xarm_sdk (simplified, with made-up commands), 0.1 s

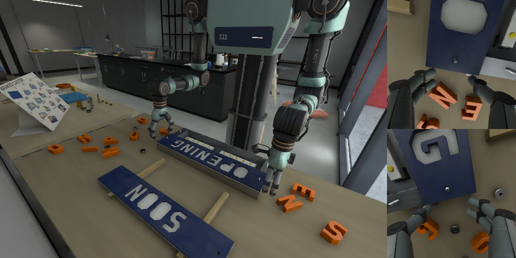R 315 -263 51, 0 0 -100, 98 -21 0, 66, tips 0 -45 145, 12 39 146, -12 36 146. L 316 257 50, 0 0 -100, -99 -14 0, 60, tips 0 40 146, 12 -37 146, -12 -37 147. Base. Camera 828 301 479, -72 -52 -46, -60 80 3
right.set_servo_cartesian([314.8, -263.1, 50.9, 179.9, 0.2, 78.2])
right.set_gripper_position(444)
right.move_thumb(0.0, -45.2, 145.2)
right.move_index(11.5, 39.5, 146.4)
right.move_middle(-11.5, 36.2, 146.3)
left.set_servo_cartesian([316.2, 256.5, 49.7, -180.0, 0.0, -82.1])
left.set_gripper_position(403)
left.move_thumb(0.0, 40.1, 145.6)
left.move_index(11.5, -36.7, 146.4)
left.move_middle(-11.5, -37.0, 146.8)
base.move(0.0, 0.0, 0.0)

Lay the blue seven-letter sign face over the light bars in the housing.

right.set_servo_cartesian([317.4, -264.2, 71.4, 179.9, 0.2, 78.3])
right.set_gripper_position(441)
right.move_thumb(0.0, -43.4, 144.8)
right.move_index(11.5, 38.0, 146.7)
right.move_middle(-11.5, 37.2, 146.3)
left.set_servo_cartesian([318.6, 258.2, 70.3, -179.9, 0.0, -82.1])
left.set_gripper_position(400)
left.move_thumb(0.0, 39.7, 145.6)
left.move_index(11.5, -37.7, 146.4)
left.move_middle(-11.5, -37.3, 146.8)
